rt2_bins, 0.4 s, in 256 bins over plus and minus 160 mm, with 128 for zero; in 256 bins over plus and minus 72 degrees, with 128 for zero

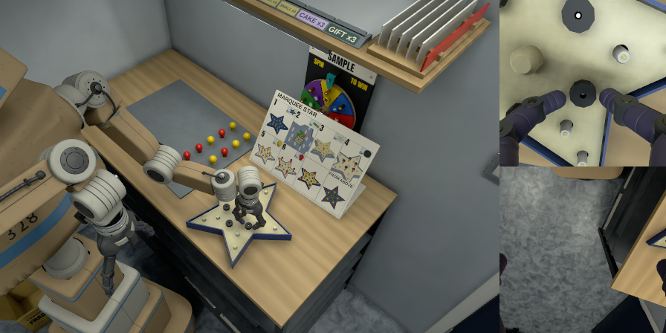R 347 -21 403, 0 0 -100, 0 100 0, 126, tips 0 -74 146, 0 74 147. L 456 355 54, 0 0 -100, 100 -4 0, 28, tips 0 23 146, 0 -22 146. Base. Camera 718 -253 1158, -25 58 -77, 91 41 1

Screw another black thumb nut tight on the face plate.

0 128 128 128 128 128 128 0 128 128 128 128 128 128 128 128 122 128 128 128 214 128 125 129 128 131 129 128 128 128
